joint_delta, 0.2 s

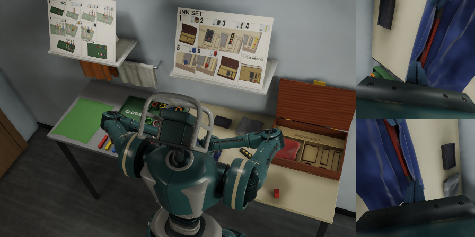R joints 73 10 -109 109 32 -82 25, 405 37 36, 56 8 -82, 83 -8 56, 2. L joints 67 55 -104 129 22 -67 4, 408 173 39, 56 -9 -82, -83 -4 -56, 2. Torso joints 430. Base. Camera -568 -419 1512, 56 36 -75, 39 -91 -15

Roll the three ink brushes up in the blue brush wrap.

R520513534486579523446498 L556494503482623509448498 B500500500
